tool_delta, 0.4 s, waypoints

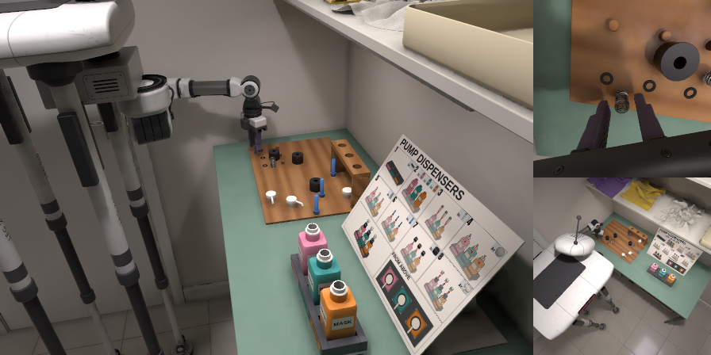R -84 656 1327, 0 100 0, 52 0 -85, 32. Base. Camera 703, -3 52 86, 100 6 0

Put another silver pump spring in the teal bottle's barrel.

R500500500500500500478 B500500500
